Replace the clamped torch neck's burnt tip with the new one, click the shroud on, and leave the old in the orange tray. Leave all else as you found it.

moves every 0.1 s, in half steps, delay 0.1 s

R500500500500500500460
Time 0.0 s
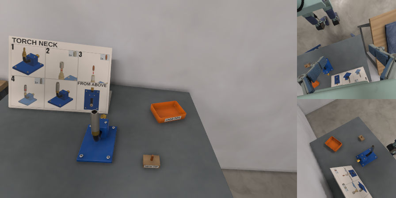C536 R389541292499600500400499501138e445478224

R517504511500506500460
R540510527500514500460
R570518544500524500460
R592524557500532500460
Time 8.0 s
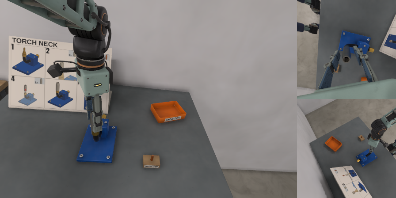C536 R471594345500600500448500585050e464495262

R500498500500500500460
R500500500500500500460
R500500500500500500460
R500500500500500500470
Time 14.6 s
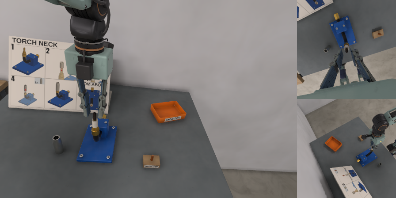C536 R471585344500600500600500496028e452493262

hold
hold
R500500500502500500472
hold
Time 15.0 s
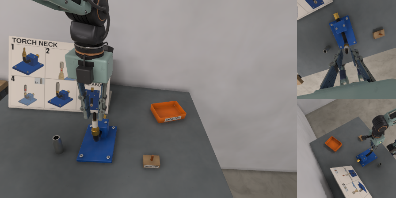C536 R471586344500600500600500496028e452493262

hold
hold
hold
hold
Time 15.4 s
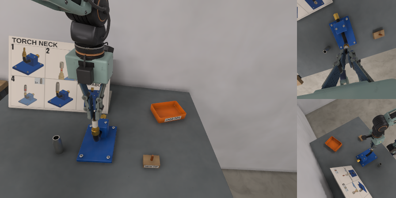C536 R471587344500600500600500496009e452493262

R498498500500492500500
R498498500498452500500
R498498500498410502500
R498498500500390502500
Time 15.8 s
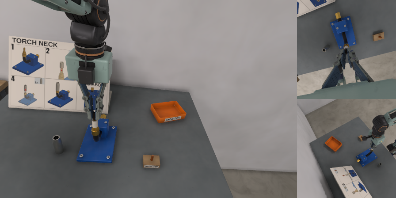C536 R471587345501600500599499511008e452493262

R498498500500388502500
R498498500500386502500e529500497
R498498500498388502500
R498498500498388502500
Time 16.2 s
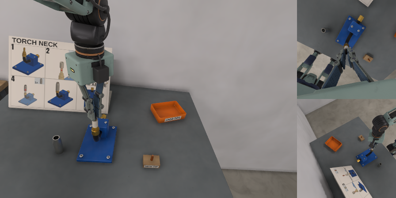C536 R471587345501600500557499582008e457493261

R498498500498386502500
R496498499500386502500
R496498499500388502500
R496498499498390502500
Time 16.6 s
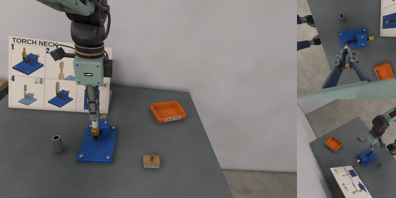C536 R471586345501600501474500597008e462493260

R496498499498388502500
R496498499498388502500
R496498499498386502500e531504499
R496498499498388502500
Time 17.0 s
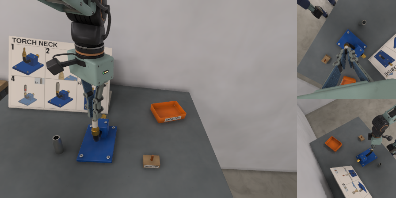C536 R471586345501600501410500544008e466493260

R498498500500388502500
R498498500500388502500
R498498500498388502500
R498498500498388502500
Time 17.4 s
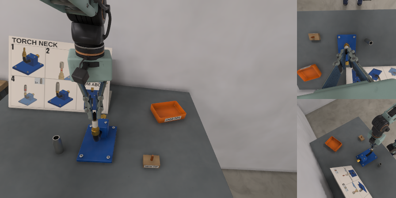C536 R471586345500600501408501460008e472494259

R498498500500386502500
R498498500500388502500
R498498500500388500500
R498498500500386500500e533512499
